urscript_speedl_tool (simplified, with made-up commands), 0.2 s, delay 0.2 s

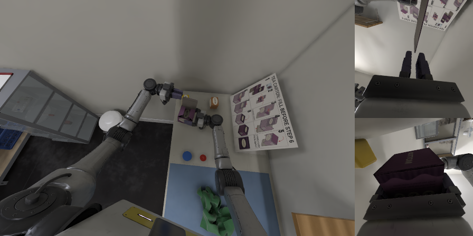R 70 688 319, -94 12 31, -31 0 -95, 85. L 14 549 382, 95 0 -31, 31 0 95, 14. Head 20 66. Camera 779, 0 92 40, 100 0 0

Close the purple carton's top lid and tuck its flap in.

right: speedl(in_tool([0.000, 0.000, 0.000, 0.00, 0.00, 0.00]), a=5)
right: rq_move(32)
left: speedl(in_tool([-0.001, 0.000, 0.027, 0.00, 0.00, 0.00]), a=5)
left: rq_move(238)
set_head([0.00, 0.00])
